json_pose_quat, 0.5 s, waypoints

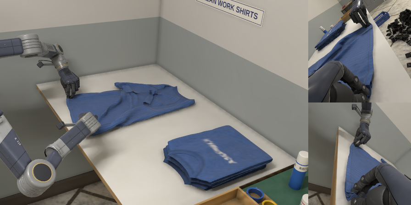R 502 -72 820, 14 34 -93, 35 86 37, 1, tips 16 37 125, 25 53 126, 7 52 127, -10 40 62, -21 39 57. L 572 261 817, 3 -16 -99, -17 97 -16, 0, tips 15 -39 125, 25 -47 124, 7 -51 126, -10 -40 64, -21 -39 58. Base. Camera -21 -1306 1692, 51 72 -47, 83 -55 7
{"right": {"position": [0.502, -0.072, 0.820], "rotation": [0.035, 0.189, 0.964, 0.183], "gripper": 0.001, "thumb": [0.016, 0.037, 0.125], "index": [0.025, 0.053, 0.126], "middle": [0.007, 0.052, 0.127], "ring": [-0.010, 0.040, 0.062], "little": [-0.021, 0.039, 0.057]}, "left": {"position": [0.572, 0.261, 0.817], "rotation": [0.008, -0.086, 0.993, -0.082], "gripper": 0.000, "thumb": [0.015, -0.039, 0.125], "index": [0.025, -0.047, 0.124], "middle": [0.007, -0.051, 0.126], "ring": [-0.010, -0.040, 0.064], "little": [-0.021, -0.039, 0.058]}, "base": [0.000, 0.000, 0.000]}

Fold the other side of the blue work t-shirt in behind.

{"right": {"position": [0.498, -0.071, 0.822], "rotation": [0.032, 0.175, 0.967, 0.180], "gripper": 0.000, "thumb": [0.020, 0.080, 0.102], "index": [0.018, 0.032, 0.116], "middle": [0.004, 0.030, 0.113], "ring": [-0.010, 0.041, 0.058], "little": [-0.021, 0.039, 0.053]}, "left": {"position": [0.560, 0.260, 0.822], "rotation": [0.010, -0.096, 0.990, -0.102], "thumb": [0.021, -0.082, 0.102], "index": [0.017, -0.029, 0.116], "middle": [0.004, -0.032, 0.113], "ring": [-0.010, -0.040, 0.059], "little": [-0.020, -0.040, 0.054]}}
